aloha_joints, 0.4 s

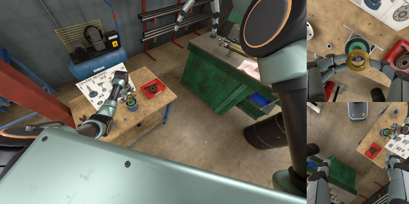R joints 113 -19 4 8 -115 -69, 622 -28 675, 0 0 -100, 0 100 0, 126, tips 0 -75 146, 12 74 147, -12 74 147. L joints 24 12 74 11 -97 166, 551 331 167, 3 0 -100, 98 -19 3, 48, tips 0 34 132, 12 -31 131, -12 -31 131. Torso joints 929. Base. Camera 123 19 857, 52 13 -84, 24 -97 0
[0.419, 0.215, 1.300, 0.200, -1.689, 2.889, 0.38, 0.000, 0.034, 0.132, 0.012, -0.031, 0.131, -0.012, -0.031, 0.131, 1.969, -0.333, 0.067, 0.139, -2.012, -1.202, 1.00, 0.000, -0.075, 0.146, 0.012, 0.074, 0.147, -0.012, 0.074, 0.147, 0.929, 0.000, 0.000, 0.000]

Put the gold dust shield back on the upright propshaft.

[0.409, 0.207, 1.258, 0.192, -1.631, 2.883, 0.26, 0.000, 0.017, 0.124, 0.012, -0.018, 0.126, -0.012, -0.017, 0.126, 1.969, -0.333, 0.066, 0.139, -2.011, -1.202, 1.00, 0.000, -0.075, 0.146, 0.012, 0.074, 0.147, -0.012, 0.074, 0.147, 0.929, 0.000, 0.000, 0.000]
